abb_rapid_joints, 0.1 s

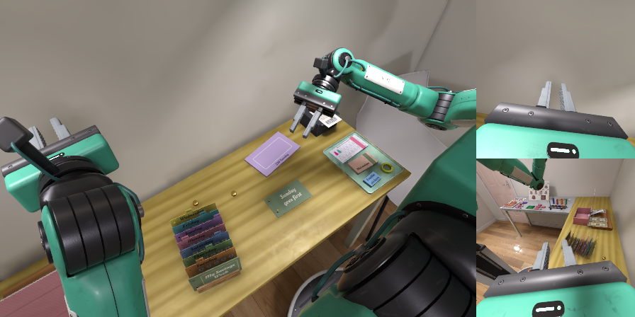R joints 33 27 -38 111 -78 76 -56, 453 11 410, -30 88 -37, 94 35 5, 26. L joints 10 56 34 134 -129 71 19, 515 480 688, 99 2 -14, 2 -100 -6, 18. Torso joints 846. Base. Camera 113 421 983, 51 -32 -80, -60 -80 -6
T_ROB_R: MoveAbsJ [33.5,26.6,-38.0,110.8,-78.4,75.6,-55.8], vmax, fine, tool0;
T_ROB_R: g_MoveTo 25.7;
T_ROB_L: MoveAbsJ [10.1,55.8,34.1,134.3,-128.9,70.8,18.9], vmax, fine, tool0;
T_ROB_L: g_MoveTo 18.2;
Set_torso [845.6];
Set_base [0.0,0.0,0.0];

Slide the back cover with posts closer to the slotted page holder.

T_ROB_R: MoveAbsJ [36.1,23.9,-43.1,102.1,-79.9,80.8,-64.7], vmax, fine, tool0;
Set_base [0.0,0.1,0.0];
